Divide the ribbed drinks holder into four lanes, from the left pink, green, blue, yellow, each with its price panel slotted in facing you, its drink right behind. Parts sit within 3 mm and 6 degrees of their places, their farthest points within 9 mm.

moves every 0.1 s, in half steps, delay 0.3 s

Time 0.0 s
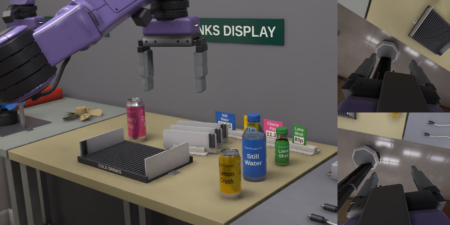C515 R500552483500600500593500462094e445527427 L403554595500600500593500462094e324483574

hold
B500500496
B500500486
B500500472
R500500497 B500500459
R500500494 B500500447
R500500494 L503500497 B500500438
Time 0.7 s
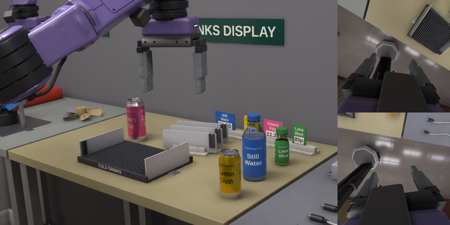C515 R499551479500600500592500460094e444527426 L406554593500600500592500460094e325483574

B500500431
B500500426
R499500499 L499498499 B500500424
B500500426
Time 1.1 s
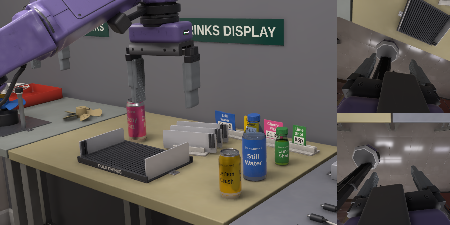C515 R494552453500600500584500445094e432527411 L421554582500600500584500445094e337483576

B500500429
B500500435
B500500444
R500498503 B500500455
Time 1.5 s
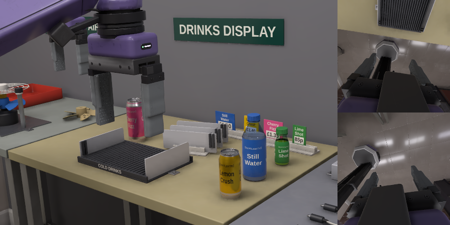C515 R481552421500600500569500428094e411527394 L438554562500600500569500428094e355483576

B500500467
R502498504 L499500504 B500500480
R502500504 B501500493
R502500504 B507500502
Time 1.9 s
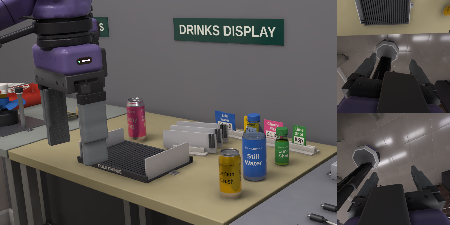C515 R467552400500600500557500418094e392527384 L448554546500600500557500418094e368483573

R502500504 B518500508
B530500512
L509506508 B541501515
B550501518
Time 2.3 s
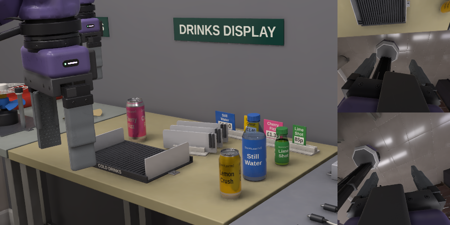C515 R466551398501600500556500417094e389527383 L449554545500600500556500417094e372483573

B557501520
B561501521
R500498503 B565501523
L499500501 B566501524
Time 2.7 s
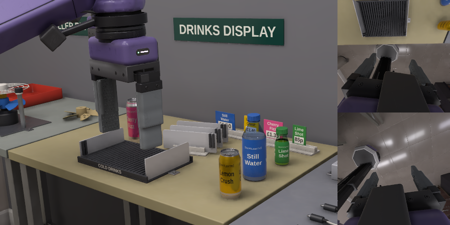C515 R487552416500600500559500420094e408527395 L463554561500600500559500420094e382483583

B566502524
B563502523
B558501519
B550501516
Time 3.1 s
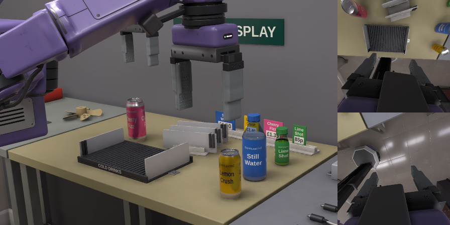C515 R515552442500600500565500424094e437527415 L481554586500600500565500424094e399483602

R493498493 B542501515
L495496493 B532501512
B521500506
B509500502
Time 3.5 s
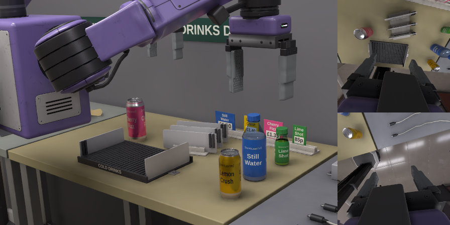C515 R539552467500600500569500428094e463527436 L495555608500600500569500428094e412483619

hold
hold
hold
hold
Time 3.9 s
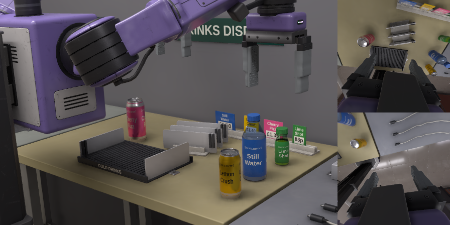C515 R545552475500600500571500429094e472527444 L500555615500600500571500429094e418483627

hold
hold
R499500499
hold
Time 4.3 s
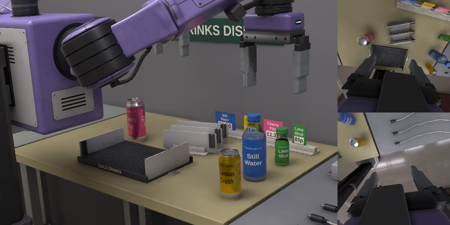C515 R544551474500600500571500429094e472527444 L499554614500600500571500429094e418483626

hold
hold
L503508500500510500494
L503514497500522500480
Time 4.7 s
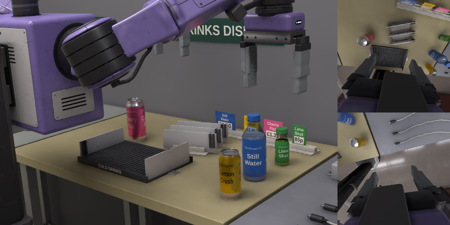C515 R544552474500600500571500429094e472527444 L499554614500600500571500429094e418483626

L505526494500544500500
L507534493500564500487
L508538494500578500500
L508538494500584500489e519536536
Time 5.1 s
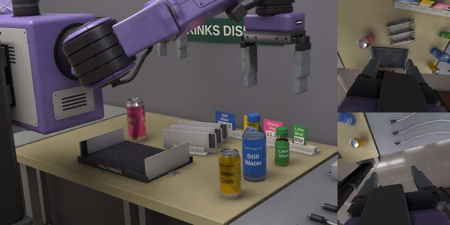C515 R544552474500600500571500429094e472527444 L500557614500600500560500420074e419484628

L508536494500586500500e517540537
L507536495500586500490e517540535
L507534495500586500500e516540530
L505532494500586500490e516540528
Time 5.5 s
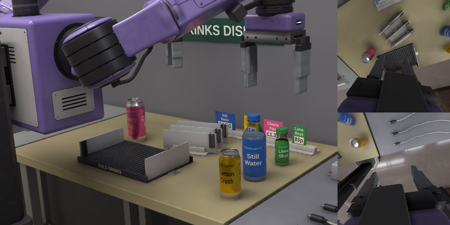C515 R544552474500600500571500429094e472527444 L501563613500600500518500402050e421488632

L505530494500586500500e514542526
L507528495500588500494
L507528495500588500500
L507528495500588500500
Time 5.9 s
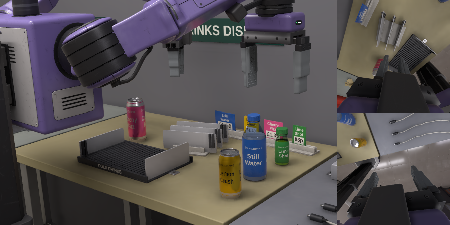C515 R544552474500600500571500429094e472527444 L502569612500600500463500407030e424496638

L505528494500586500500e512544519
L505528494500586500500e511548521
L507528495500586500500
L506528497500586500500
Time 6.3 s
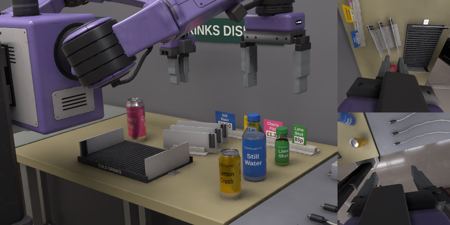C515 R544552474500600500571500429094e472527444 L504575611499600500418500442024e427504642

L507528495499586499500
L505528494499588499500e509550514
L505528494500588500500e509550511
L504528496500586500500e509548508
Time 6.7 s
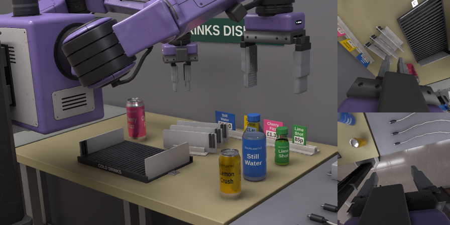C515 R544552474500600500571500429094e472527444 L505580610499600500400499495024e430512645

L507530495500586500500e507544504
L507530495500586500500e509548502
L505530494500588500500
L505530494501588499500
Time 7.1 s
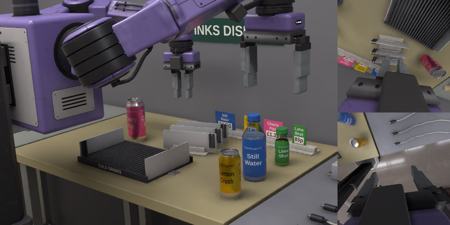C515 R544552474500600500571500429094e472527444 L506585609499600500413500550024e431521646

L505532494500588500500
L507534495500586500500e506548497
L507536495500586500500e504554496
L508538494499586499500
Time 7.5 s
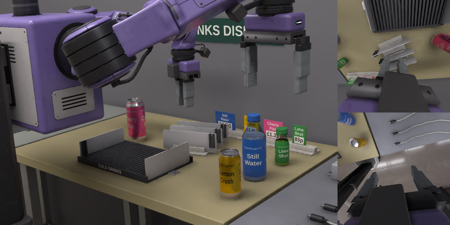C515 R544552474500600500571500429094e472527444 L507592608500600500461500592024e433531646

L508540494499584499500
L507540495500576500500
L504536496501556499500e501536493
L503526497500536500500
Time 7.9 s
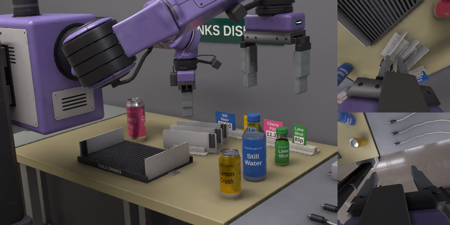C515 R544552474500600500571500429094e472527444 L509598607500600500509500600024e434539646

L500516497
L500506500500506500500
hold
hold
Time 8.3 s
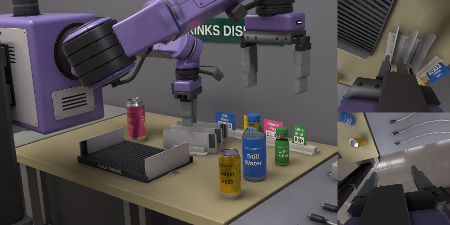C515 R544552474500600500571500429094e472527444 L510604606500600500542500591024e435545644

L496506499
L496516496
L496526496
L497532494
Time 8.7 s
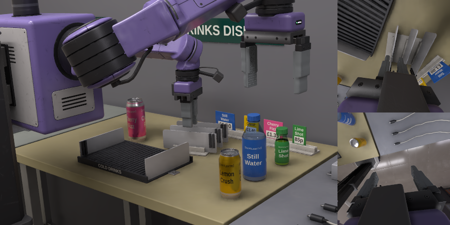C515 R544552474500600500571500429094e472527444 L510605606500600500543500590024e435546644

L497534497
L497532497
L500522500
L500512500
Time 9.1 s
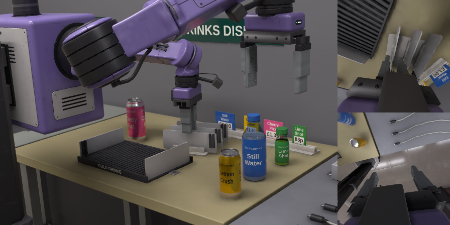C515 R544552474500600500571500429094e472527444 L509610605500600500543500590024e435548644

L500506500e497510500
hold
hold
L499498501500500500476
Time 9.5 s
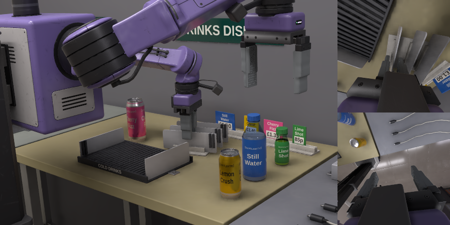C515 R544552474500600500571500429094e472527444 L509614605500600500543500590024e434550643

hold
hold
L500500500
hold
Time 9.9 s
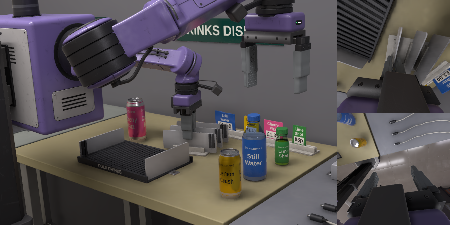C515 R544552474500600500571500429094e472527444 L509614605500600500543500590002e434551643

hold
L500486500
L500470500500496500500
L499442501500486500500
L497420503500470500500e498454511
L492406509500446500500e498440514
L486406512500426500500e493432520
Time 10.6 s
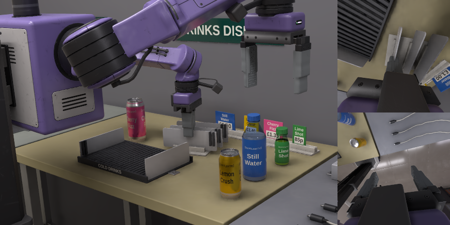C515 R544552474500600500571500429094e472527444 L509612605500600500542500591002e434549644

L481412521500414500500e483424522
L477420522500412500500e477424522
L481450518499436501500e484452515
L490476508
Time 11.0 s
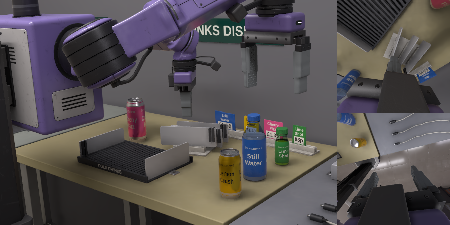C515 R544552474500600500571500429094e472527444 L507596606500600500512500599000e433539646

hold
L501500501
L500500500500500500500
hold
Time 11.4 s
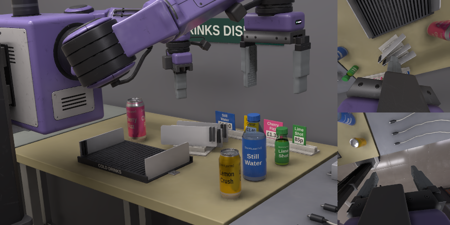C515 R544551474500600500571500429094e472527444 L504585609500600500471500596000e430529650

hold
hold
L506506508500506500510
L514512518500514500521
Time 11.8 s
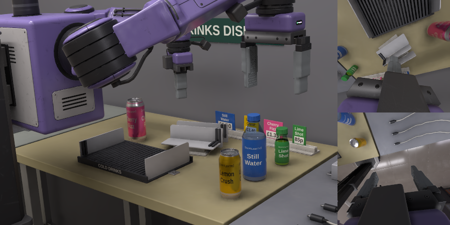C515 R544552474500600500571500429094e472527444 L504585609500600500470500595000e430529650

L527524533500530500500
L539536546500546500503
L550548558500566500500
L553556564500576500500e518562474
